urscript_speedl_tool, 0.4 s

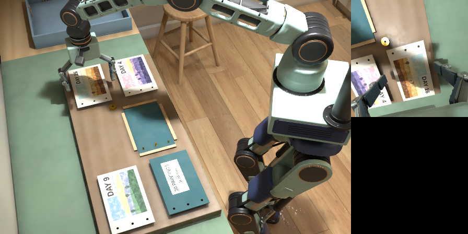R -285 988 1025, 1 100 -1, -94 1 -33, 138. Camera 1052, 0 75 66, 100 0 0

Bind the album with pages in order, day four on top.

speedl(in_tool([-0.004, 0.004, 0.003, 0.00, 0.00, 0.00]), a=5)
rq_move(0)
